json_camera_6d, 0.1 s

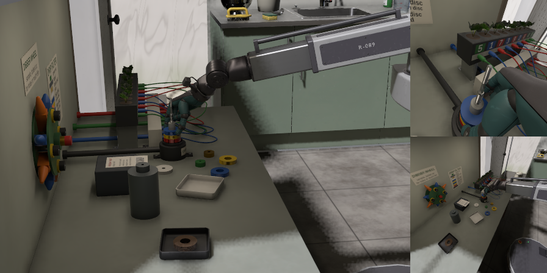R -104 -26 1856, -32 95 5, -57 -24 78, 33, tips 15 9 122, 15 81 123, 7 32 71, -8 29 65, -17 31 57. Camera 1486, -2 -94 -33
{"arm": {"position": [-0.104, -0.026, 1.856], "rotation": [-0.752, -0.227, -0.619, -0.575, -0.235, 0.784], "gripper": 0.033, "thumb": [0.015, 0.009, 0.122], "index": [0.015, 0.081, 0.123], "middle": [0.007, 0.032, 0.071], "ring": [-0.008, 0.029, 0.065], "little": [-0.017, 0.031, 0.057]}}

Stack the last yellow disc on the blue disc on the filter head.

{"arm": {"position": [-0.103, -0.032, 1.854], "rotation": [-0.752, -0.227, -0.619, -0.575, -0.235, 0.784], "gripper": 0.041, "thumb": [0.015, 0.006, 0.122], "index": [0.015, 0.088, 0.123], "middle": [0.007, 0.035, 0.081], "ring": [-0.009, 0.030, 0.070], "little": [-0.017, 0.032, 0.067]}}
